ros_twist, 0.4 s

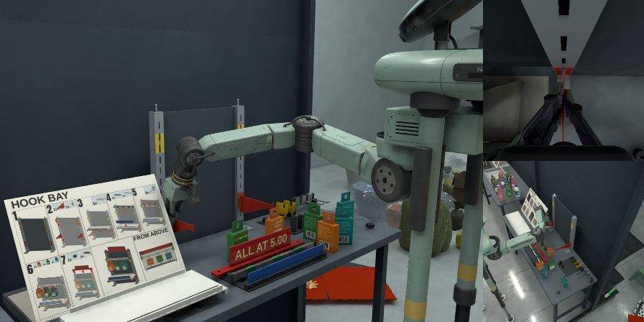R 845 249 113, 42 0 -91, 1 -100 0, 3. Base. Camera -328 1067 575, 71 -68 -19, -69 -72 0

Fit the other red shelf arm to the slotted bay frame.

twist: {linear: {x: -0.001, y: 0.001, z: -0.013}, angular: {x: 0.00, y: 0.00, z: 0.00}}
gripper: {position: 0.000}
cmd_vel: {linear: {x: 0.000, y: 0.000}, angular: {z: 0.000}}
